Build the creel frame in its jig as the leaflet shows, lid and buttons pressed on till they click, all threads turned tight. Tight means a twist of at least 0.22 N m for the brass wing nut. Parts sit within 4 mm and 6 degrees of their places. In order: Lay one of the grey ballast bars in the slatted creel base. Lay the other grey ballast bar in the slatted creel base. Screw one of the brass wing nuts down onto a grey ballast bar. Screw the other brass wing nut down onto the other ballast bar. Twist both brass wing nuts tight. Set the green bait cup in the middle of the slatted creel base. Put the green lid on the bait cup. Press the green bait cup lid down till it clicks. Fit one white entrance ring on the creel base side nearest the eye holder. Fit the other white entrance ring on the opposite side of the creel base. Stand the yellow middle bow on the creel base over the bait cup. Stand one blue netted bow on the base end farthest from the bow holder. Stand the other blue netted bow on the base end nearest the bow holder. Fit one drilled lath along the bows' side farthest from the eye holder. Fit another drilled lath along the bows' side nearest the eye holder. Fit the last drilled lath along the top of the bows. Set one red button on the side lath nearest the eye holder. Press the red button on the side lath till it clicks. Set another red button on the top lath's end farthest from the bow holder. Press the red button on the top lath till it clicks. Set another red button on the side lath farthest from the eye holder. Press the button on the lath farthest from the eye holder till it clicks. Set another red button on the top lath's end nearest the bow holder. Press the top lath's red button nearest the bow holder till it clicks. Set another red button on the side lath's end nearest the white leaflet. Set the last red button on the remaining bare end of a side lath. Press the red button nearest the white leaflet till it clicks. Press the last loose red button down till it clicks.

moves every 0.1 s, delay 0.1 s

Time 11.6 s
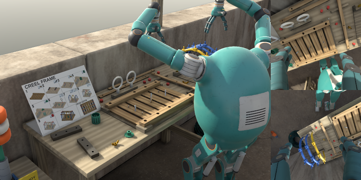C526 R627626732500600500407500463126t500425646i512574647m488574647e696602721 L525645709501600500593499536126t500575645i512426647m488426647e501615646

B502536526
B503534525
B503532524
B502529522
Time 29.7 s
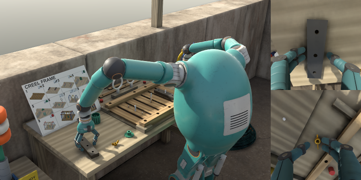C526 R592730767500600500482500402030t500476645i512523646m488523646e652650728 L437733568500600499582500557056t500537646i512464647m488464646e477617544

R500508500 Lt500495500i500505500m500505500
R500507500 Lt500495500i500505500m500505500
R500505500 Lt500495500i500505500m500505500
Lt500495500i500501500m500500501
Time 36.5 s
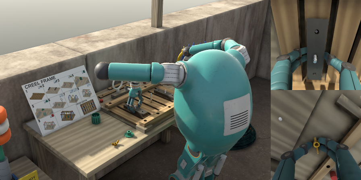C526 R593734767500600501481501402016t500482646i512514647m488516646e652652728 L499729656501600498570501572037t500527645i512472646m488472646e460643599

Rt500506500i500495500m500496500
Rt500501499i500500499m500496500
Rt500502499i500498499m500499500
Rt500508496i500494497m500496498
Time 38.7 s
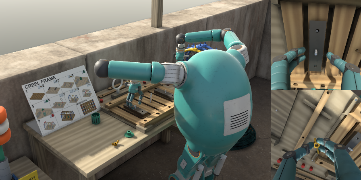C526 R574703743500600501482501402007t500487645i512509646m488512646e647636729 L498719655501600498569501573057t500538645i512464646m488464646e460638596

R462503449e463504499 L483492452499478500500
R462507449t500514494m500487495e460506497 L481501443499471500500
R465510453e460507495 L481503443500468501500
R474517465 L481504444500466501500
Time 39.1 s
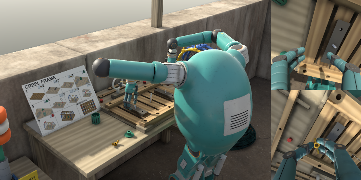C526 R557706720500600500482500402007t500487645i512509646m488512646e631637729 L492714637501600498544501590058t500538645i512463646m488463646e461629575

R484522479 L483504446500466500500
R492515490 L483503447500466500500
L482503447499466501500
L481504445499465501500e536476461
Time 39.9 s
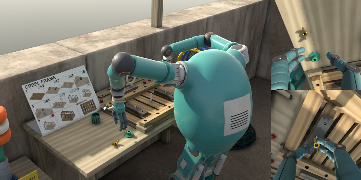C526 R549713709500600500482500402007t500486645i512509646m488512646e621642726 L476718588501600500446501584058t500538645i512463646m488463646e488608535

L492521477500491501500
L496514489500496500500
L499504497
hold
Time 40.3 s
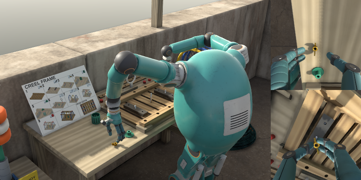C526 R549713709500600500482500402007t500486645i512509646m488512646e621642727 L471725576501600500431501573058t500538645i512463646m488463646e490607535

hold
R502509499 L500505501500501500500t500496500i500504500m500504500
R503517499500500501500 L500510501500502500500t500495500i500505500m500505500
R502516499 L500512500t500495500i500505500m500505500
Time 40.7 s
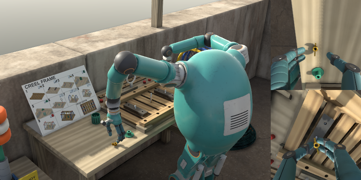C526 R549714709500600500482500402007t500486645i512509646m488512646e621643727 L472726576501600499431501573057t500537645i512464646m488464647e489608535

R501511500 L500511500500501501500t500495500i500505500m500505500
R500509500 L500510500t500495500i500505500m500505500
R500509500 L500509500500501500500t500495500i500505500m500505500
R500509500 L500507500t500495500i500505500m500505500
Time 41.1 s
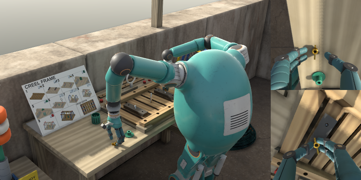C526 R550720709499600500482500402007t500486645i512509646m488512646e621646727 L472731576500600499433500574044t500531645i512470646m488470647e485610538

R500508500500502500500 L501506500t500495500i500505500m500505500
R501505500500511500500 L501506500t500495500i500505500m500505500
R501502499500524500500 L500505500t500496500i500505500m500505500
R501501499500539500500e500500500 Lt500496500i500505500m500505500
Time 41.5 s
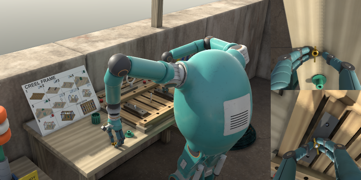C526 R550723709499600500475500403007t500486645i512509646m488512646e621648726 L472734576500600499433501575032t500525645i512476646m488476647e483612539

R501501499500549500500 L500502500t500496500i500505500m500505500
R501501499500554500500 Lt500496500i500505500m500505500
R501501499500556500500 Lt500495500i500505500m500505500
R501501499500556500500e500503500 Li500505500m500505500
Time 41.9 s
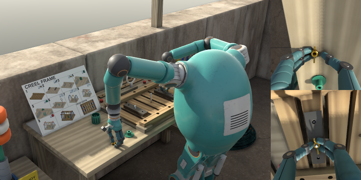C526 R550723709499600500419499441007t500486645i512508646m488512646e621649726 L472734576500600499433500574024t500522645i512481646m488480647e482612540

R501501499500555500500 Lt500495500i500505500m500505500
R501501499500555500500 Lt500495500i500505500m500505500
R500501499499552499500 Lt500495500i500505500m500505500
R501501499499532499500 L501502498t500495500i500505500m500505500
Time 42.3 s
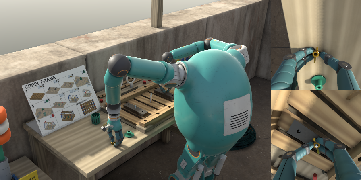C526 R550723708499600501402499521007t500487645i512509646m488512646e622651726 L471734577500600500433500574016t500519646i512487647m488486647e483612540

R501501500500511500500 Lt500497500i500501500m500505500
Lt500499500m500505500
Lt500495498i500504499m500502499
Lt500488496i500509497m500505497
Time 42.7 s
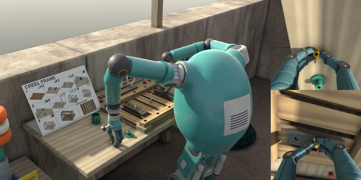C526 R550723708499600500412499548007t500487645i512509646m488512646e622652726 L471734577499600500433500574012t500518646i512488647m488490647e483612539

Lt500482493i500512495m500509495
L501500499t500482492i500512495m500511495
L502488502m500512495
L503474510t500484493i500512495
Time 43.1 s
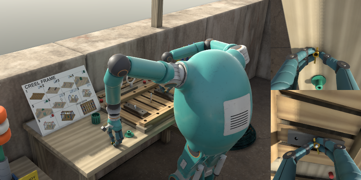C526 R550723708499600500412499548007t500487645i512509646m488512646e622652726 L472734576500600499433500574008t500516645i512490647m488491646e483612540

L509472528
L515477545
Rm500486494 L518482553
L519485555
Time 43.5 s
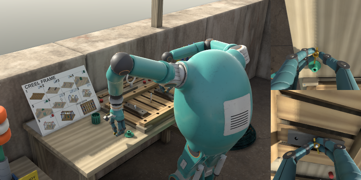C526 R550723708499600500412499548007t500487645i512509646m488512646e622652726 L475724588500600499433501575008t500515645i512490647m488491646e485610539

L519486556
L519486556
L519486556
L519486555
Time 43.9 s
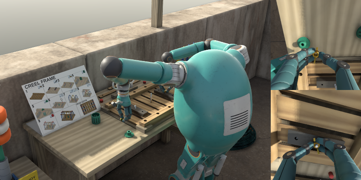C526 R550723708499600500412499548007t500487645i512509646m488512646e622652726 L484717612500600499433501575008t500515645i512490647m488491646e472619551

L519487555e477516554
Re499497500 L519487556
L519489557
L518494553
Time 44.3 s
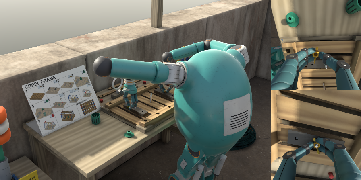C526 R550723708499600500412499548007t500487645i512509646m488512646e622652726 L492711637500600499433501575008t500515645i512490647m488491646e462626574

L514506540
L510515526
L505512512
L501504503
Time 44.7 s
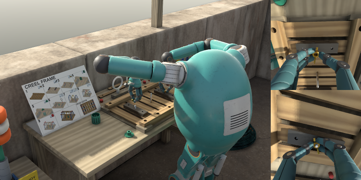C526 R550723708499600500412499548007t500487645i512509646m488512646e621651726 L498712655500600499433501575008t500515645i512490647m488491646e460633595

hold
hold
L500508500
L500516500501500500500
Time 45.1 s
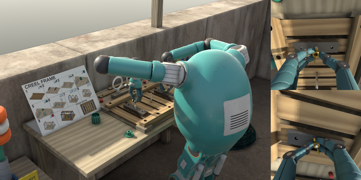C526 R550723708499600500412499548007t500487645i512509646m488512646e622651726 L499713655500600499433501575008t500515645i512490647m488491646e460633596

L500515500
L500511500
L500508500
L500508500
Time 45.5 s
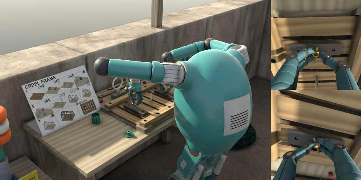C526 R550723708499600500412499548007t500487645i512509646m488512646e622651726 L498719656500600500433500575008t500515645i512490647m488491646e460637597

L500509500
L500508500500502500500
L501504500500511501500
L501502499500524501500e500497502
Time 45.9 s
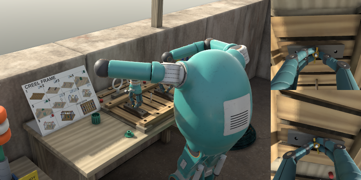C526 R550723708499600500412499548007t500487645i512509646m488512646e622651726 L498723656500600500434500575008t500515645i512490647m488491646e460639597

L500501499500539500500
L500501499500550500500t500485494i500513494
L500501499500554500500
L500501499500556500500e501496501
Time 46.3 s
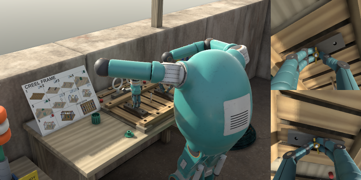C526 R550723708499600500412499548007t500487645i512509646m488512646e622651726 L499723656500600500482500598007t500516645i512490647m488492646e460638598

L500501499500556500500
L500501499500555500500
L500501499500555500500
L500501500500552500500e500496502
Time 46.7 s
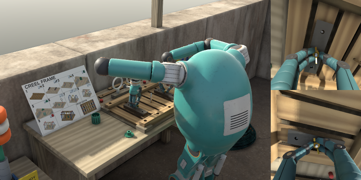C526 R550723708499600500412499548007t500487645i512509646m488512646e622651726 L499723655500600500561500579007t500516645i512490646m488493645e460637598

L500501500500533500500
hold
hold
Lm500508496
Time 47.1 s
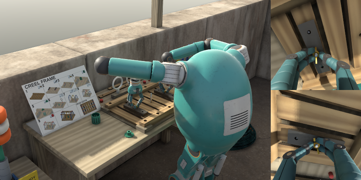C526 R550723708499600500412499548007t500487645i512509646m488512646e622651726 L498723655500600500592500540007t500516645i512490646m488493645e460635598

Rt500510496i500492497m500489495 Lt500488495i500510496m500506497
Rt500503499i500497499m500496499 Lt500496499i500504499m500502499
Rt500499500i500501500m500501500 Lt500501500i500499500m500499500
R500499500t500498500i500502500m500502500 L500499500t500502500i500498500m500498500
R499496500t500497500i500503500m500503500 L501496499t500503500i500497500m500497500
R498494499t500496500i500504500m500504500 L500494498t500504500i500496500m500496500
R495495498t500488500i500516500m500512500 L499495495t500511500i500485500m500484501
R489498495500497500500t500487500i500518500m500514500 L498498488500497500500t500513500i500482500m500481501
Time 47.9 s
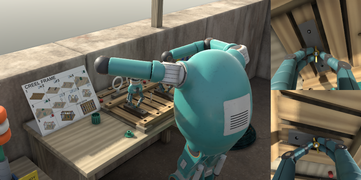C526 R549722708499600500412499548015t500483645i512513647m488516646e621650726 L498722655500600500591500541015t500520646i512486647m488490646e460635598

R482499493500494500500t500489500i500514500 L495500482500494500500t500509500i500487500
R475500496500491500500 L488500479500491500500
R473500502500489500500 L482500480500489500500
R479500512500488500500 L477501490500488500500m500498500
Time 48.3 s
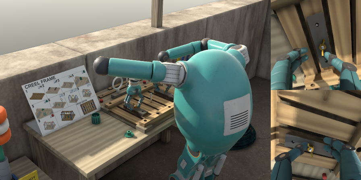C526 R542721706499600500408500540044t500468646i512529647m488529646e614651724 L496721648500600500588500548044t500532646i512470647m488472647e460633590

R488500521500488500500 L476501503500488500500t500497499
R501501523500488500500t500503499 L483501517500487500500
R514501520501488501500t500504499 L493501525500487500500t500496499
R525502510501488501500 L508500525500488500500e500504527
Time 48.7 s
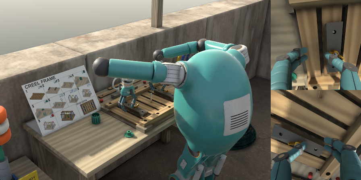C526 R537721712500600499403500523045t500468645i512530647m488530646e610651722 L487721648500600500577500563044t500532645i512470647m488470647e460632586

R529502497500488500500 L521500519500488501500
R524502482500488499500t500498501e517496506 L529500506500488500500t500502501
R514500472500488499500t500497501 L530500492500488500500t500503501
R498499469500488500500t500497501 L523500479500488500500t500504501
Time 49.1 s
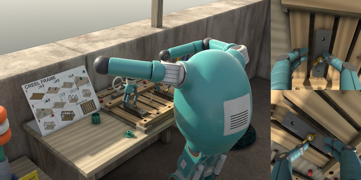C526 R547721712499600500400499505041t500472645i512530647m488530646e620650726 L494721656500600500564500577041t500528645i512470647m488470647e460634596

R486501472499488500500t500497501 L514501472500489499500
R477500484499488500500 L499500472500489499500t500502500
R473500497500488500500 L486501476499488500500
R477500511500488500500 L477501488499488500500
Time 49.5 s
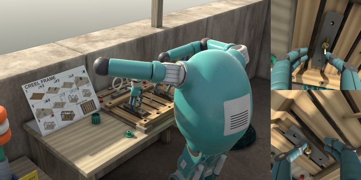C526 R543721701499600500401499486046t500467646i512530647m488530646e613651724 L500721646500600501550499587046t500534646i512470647m488470647e460634589

R486500520500488500500t500503499 L475501501500488500500t500497499
R500500524500488500500 L481500516500488500500t500496499
R514501522501488500500t500503499 L491500525500488500500
R525501513500488500500t500501500 L506501527500488500500t500499500e500504528
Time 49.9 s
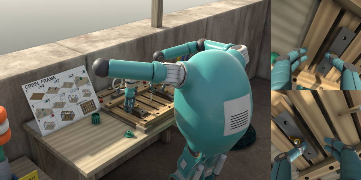C526 R537721708500600500405500468044t500469645i512530647m488530646e609651722 L491722645500600500533500594044t500531645i512470647m488470647e460633584

R530501500500488500500 L519501523500488500500
R526501486500488500500t500497501 L529500511500488500500
R518502474500488500500e509497504 L532500497500488500500t500503501
R504501470500488500500t500497501 L526500484500488500500
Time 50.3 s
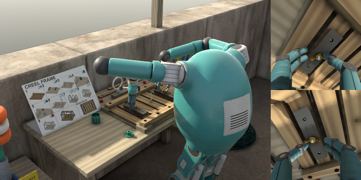C526 R547721709499600500413500451041t500471645i512530647m488530646e619650726 L497722654500600500515500599041t500529645i512470647m488470647e460635595

R491500472500488500500t500498500 L516500475500488500500
R480499482500488500500 L502500473500488500500
R475499494499489500500 L489500476500488500500
R477500508499489500500t500503499 L479500487499488500500
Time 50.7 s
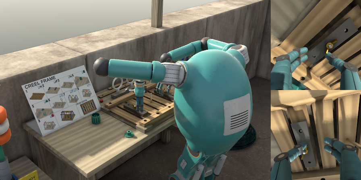C526 R545722698499600501423500436047t500466646i512530647m488530646e614649724 L504722645500600501496499600046t500534646i512470647m488470647e459636592

R484500519500488500500t500504499 L475501500499488500500t500497500
R498500525501488500500t500504499 L479501515500488500500
R512500525500488500500t500502500 L488501525500488500500t500499500e500501517
R524501516500488500500 L503500529500488500500
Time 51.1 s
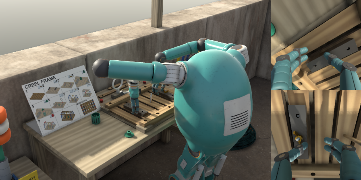C526 R539721704500600500436500423042t500471645i512530647m488530646e610650722 L495722644500600500478500598042t500529646i512470647m488470647e460634586

R530501504500488500500t500498501 L517500527500488500500
R529502489500488500500t500497501 L527500516500488500500t500502500
R522501478500488500500t500496501 L530499503500488500500t500503500
R508500472500488500500e498497499 L527500489500489500500
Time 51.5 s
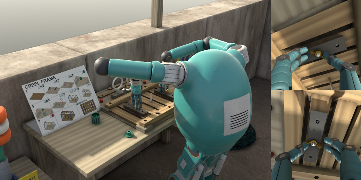C526 R550722706499600500451500413042t500471645i512530647m488530646e621649726 L501722654500600500460500592042t500530646i512470647m488470647e460637598

R495500472500488500500t500499500e485498496 L519501478500489500500
R483500480500488500500e478500493 L505501474500488499500
R476500491499488499500t500502500 L491501476500488499500
R477499506500488500500t500503499 L480500486500488500500t500497499
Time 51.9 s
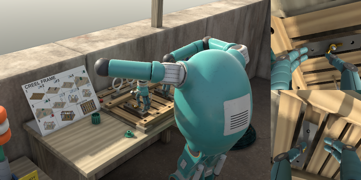C526 R549722696499600501468500405047t500466646i512530647m488530646e617648725 L508722647500600500445500583047t500534646i512470647m488470647e460638597

R483500518500488500500t500504499 L475501498500488500500t500497499
R495500526500488500500 L477501513500487500500t500498500
R509501527500488500500 L484500524500488500500
R522501521500488500500 L498500530499488500500e501503526
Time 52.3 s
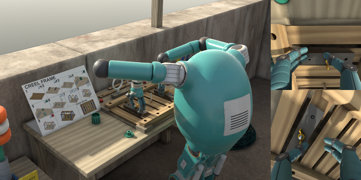C526 R543722701499600500486500401041t500471645i512530647m488530646e613648723 L499722645500600500430500572041t500529645i512470647m488470647e459636589

R530501510500489500500t500497501 L511500530500488500500t500503501
R527501497500490500500 L520500519500490501500
R520501488500491500500t500497501 L522500507500492500500t500503501
R510500489500495500500 L514500501501495500500
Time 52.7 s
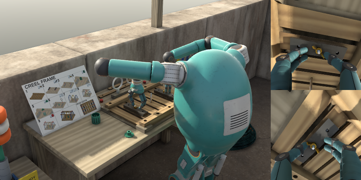C526 R553722706499600500503500400044t500469646i512530647m488530646e623647727 L502722657500600500419500558044t500531646i512470647m488470647e460638601

R501500497 L502500499
R489499510 L485499498t500499499
R480499519t500502499 L473499497t500498499
R484501515 L479502497
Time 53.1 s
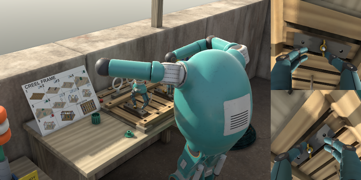C526 R554722705499600500508500400046t500467646i512530647m488530646e623647727 L503722657500600500416500555045t500532646i512470647m488470647e460639601

R494505505 L492506498
hold
hold
hold
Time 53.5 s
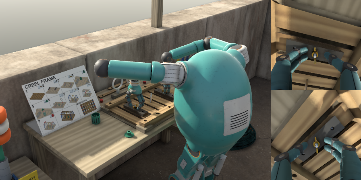C526 R550723709499600500507500400044t500469645i512530647m488530646e621648726 L498724656500600500416500555044t500531645i512470647m488470647e460638597

hold
R500500500500502500500t500504500i500496500m500496500 L500501500499503500500t500496500i500505500m500504500
R500501500500505500500i500495500 L500501500499506500500t500495500i500506500m500505500
R500501500500507500500t500504500i500495500m500496500 L500500501500507500500t500495500m500505500
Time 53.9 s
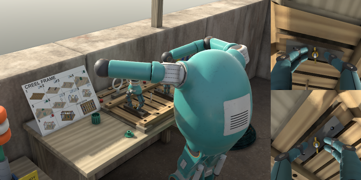C526 R550723709499600500505500400041t500471645i512528647m488528646e621648726 L498724656500600500418500557041t500530645i512472647m488472647e460639597

R500500500500507500500t500504500i500495500m500496500 L500500500501507500500t500495500i500506500m500505500
R500500500500507500500t500504500i500495500m500496500e500497500 L500500500500507500500t500495500i500506500m500505500
R500500500500507500500t500504500i500495500m500496500 L500500500500506500500t500495500i500506500m500505500
R500500500500507500500t500504500i500495500m500496500 L500500501500506500500t500495500i500506500m500505500
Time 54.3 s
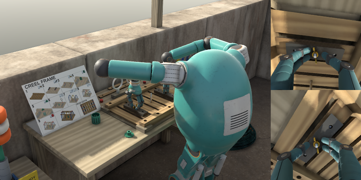C526 R550723709499600500494500400030t500475645i512522647m488524646e621648726 L498724656500600500424500565028t500523645i512479647m488478647e460639598

R501500500500508500500t500504500i500495500m500496500 L500500500500508500500t500495500i500506500m500505500
R501500500500515500500t500504500i500495500m500496500 L500500500500516500500t500495500i500506500m500505500
R500500500500525500500t500504500i500495500m500496500 L500500500500525500500t500495500i500506500m500505500e500496502
R500500500500537500500t500504500i500495500m500496500 L501500501500537500500t500495500i500501499m500505500
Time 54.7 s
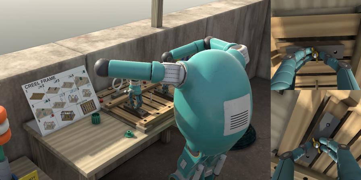C526 R550723709499600500475500403021t500480645i512517647m488519646e621648726 L498724656500600500439500579016t500517645i512484647m488483647e460638598

R501500499500546500500t500504500i500495500m500496500 L500500501500546501500t500495500i500501499m500505500
R501500500500550500500t500504500i500495500m500501500e502500500 L501500501500550501500t500501500m500505500
R501500500500548500500t500504501i500495500m500500499 L501500500500548500500t500499500i500503499m500501500
R501500501500538500500t500502501i500495500 L500500500500538500500t500486494i500514495m500509496
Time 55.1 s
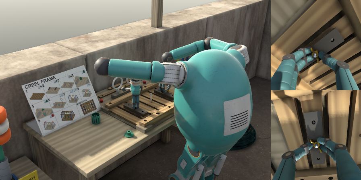C526 R550723708499600500420500441014t500485645i512511647m488520647e621650726 L499724656499600500502500600014t500516646i512482648m488488647e460637599

R500501501500528500500t500499500i500494500 L500500500500527500500t500473485i500524489m500519490
R500501502500522500500t500507497i500495498m500494498 L500500501500522500500t500465478i500532484m500525486e500496501
R500501502500521500500t500521490i500486493m500483494 L499500501500521500500i500532484m500521489
R501500502500521500500t500532481i500478487m500473489 L498500500500521500500t500469480i500533483m500511495
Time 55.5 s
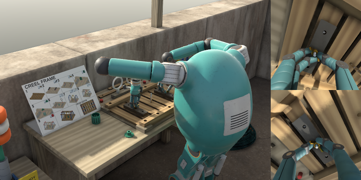C526 R550723708499600500402499478012t500486645i512507647m488522647e622651726 L499724656500600500543500590003t500511644i512483647m488498642e460637599

R500500502501520500500t500534478i500476485m500469486 L497500500500520500500
R498499503501516500500t500530480i500483490m500469486 L497501500500515501500t500471481i500533482
R498499503500511500500t500529481 L497502500500509501500t500476485i500531485m500517490
R499499503500508500500 L498502500500507501500
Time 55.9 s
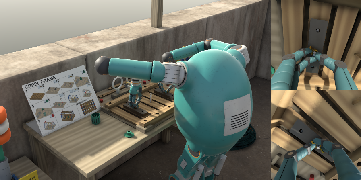C526 R550724708499600500400499504003t500491643i512502644m488520646e622652726 L499723656500600500564500577000t500505641i512483647m488497643e460636599

R499499503501507500500 L498502500500507501500
R499499503501507500500 L498502500500507501500
R499499503500507500500 L498502500500506501500
R499499503500507500500e501497501 L498502500500506500500
